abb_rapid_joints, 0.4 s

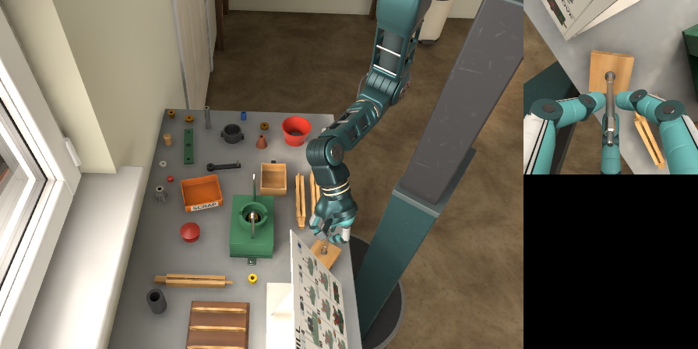R joints -87 -21 113 38 -80 105, 22 196 126, 0 0 -100, 94 -35 0, 14, tips 0 -15 152, 13 7 153, -13 8 152. Torso joints 841. Base. Camera -158 759 1042, 36 -52 -78, -80 -60 3
MoveAbsJ [-87.4,-21.4,112.8,38.2,-79.6,104.7], vmax, fine, tool0;
g_MoveTo 13.9;
Set_thumb [0.0,-15.5,152.3];
Set_index [12.9,7.5,152.9];
Set_middle [-13.2,7.6,152.4];
Set_torso [841.3];
Set_base [0.0,0.0,0.0];

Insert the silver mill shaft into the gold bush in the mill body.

g_MoveTo 0.0;
Set_thumb [0.0,-10.1,151.6];
Set_index [5.9,3.7,150.6];
Set_middle [-7.1,4.4,150.7];
